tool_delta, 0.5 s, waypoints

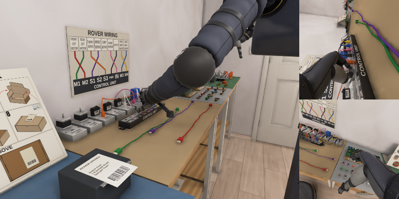R 493 45 1247, -19 94 -28, -84 0 55, 96, tips 15 -12 123, 21 106 124, 4 106 125, -13 107 122, -28 104 102. L -37 290 915, -59 67 45, -42 22 -88, 0, tips 13 -35 124, 16 -56 126, 7 -45 62, -10 -44 56, -22 -42 51. Base. Camera 335, 0 25 97, 100 -2 0

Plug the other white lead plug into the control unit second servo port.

R500501500500500500500r500500500 L508508509502499493499t510466483i509537479m500500500r500500500l500500500 B500500500
